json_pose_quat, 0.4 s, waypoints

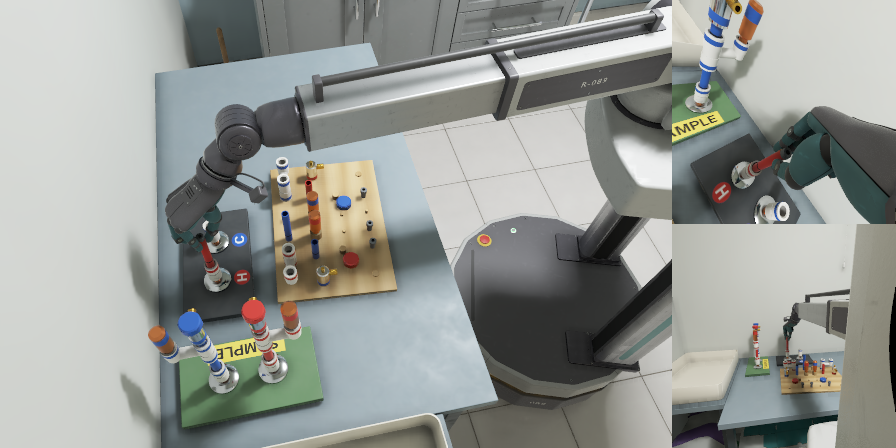R 852 371 992, 2 1 -100, 77 64 2, 6, tips 14 36 122, 24 58 122, 7 57 122, -8 28 64, -17 31 57. Base. Camera 535 835 1803, 9 -54 -84, -99 -13 -2
{"arm": {"position": [0.852, 0.371, 0.992], "rotation": [0.009, 0.425, 0.905, 0.009], "gripper": 0.006, "thumb": [0.014, 0.036, 0.122], "index": [0.024, 0.058, 0.122], "middle": [0.007, 0.057, 0.122], "ring": [-0.008, 0.028, 0.064], "little": [-0.017, 0.031, 0.057]}, "base": [0.000, 0.000, 0.000]}

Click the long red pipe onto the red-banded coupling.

{"arm": {"position": [0.851, 0.371, 0.988], "gripper": 0.000, "thumb": [0.018, 0.055, 0.113], "index": [0.022, 0.049, 0.119], "middle": [0.006, 0.046, 0.117], "ring": [-0.008, 0.028, 0.063], "little": [-0.016, 0.031, 0.058]}}
